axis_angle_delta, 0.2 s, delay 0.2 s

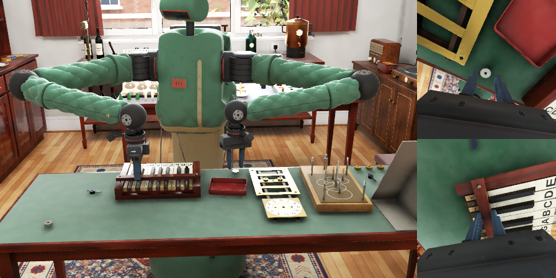R 704 -100 872, 0 0 -100, -99 -15 0, 21. L 517 226 838, 0 -1 -100, 40 -92 1, 36. Base. Camera 2026 288 1490, -93 -10 -34, -10 99 -1

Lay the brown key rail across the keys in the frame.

right position: 0.0 0.0 -0.4; rotation: 0.63 0.48 0.61 0.1; gripper: 0.0
left position: 0.0 0.0 0.0
base: 0.0 0.0 0.0
